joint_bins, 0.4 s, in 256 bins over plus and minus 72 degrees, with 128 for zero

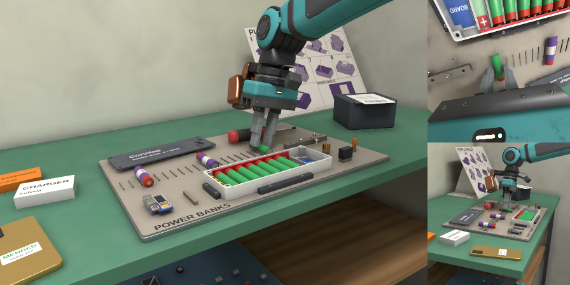R joints 4 -9 118 14 72 -7, 546 14 884, 1 23 -97, 4 97 23, 22. Camera 25 431 1106, 82 -47 -32, -51 -86 -5

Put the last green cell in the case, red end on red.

128 128 128 128 128 128 0
